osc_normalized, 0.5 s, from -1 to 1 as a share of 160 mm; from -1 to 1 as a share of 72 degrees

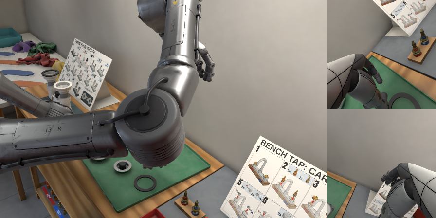R 668 -143 489, 0 0 -100, 100 0 0, 104, tips 9 -10 133, 25 112 135, 7 113 135, -11 113 131. L 641 -38 75, 0 0 -100, -98 20 0, 11, tips 16 -31 123, 18 -70 124, 7 -47 80, -11 -44 71. Base. Camera 239 -785 843, 42 75 -51, 88 -46 5

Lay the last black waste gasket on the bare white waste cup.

[0.001, 0.000, 0.000, 0.000, 0.000, 0.000, -1.00, 0.000, 0.000, 0.000, 0.000, 0.000, 0.000, 0.000, 0.000, 0.000, 0.000, 0.000, 0.000, -0.019, -0.042, -0.079, 0.000, 0.000, 0.000, 0.78, 0.000, 0.000, 0.000, 0.000, 0.000, 0.000, 0.000, 0.000, 0.000, 0.000, 0.000, 0.000, 0.000, 0.000, 0.000]
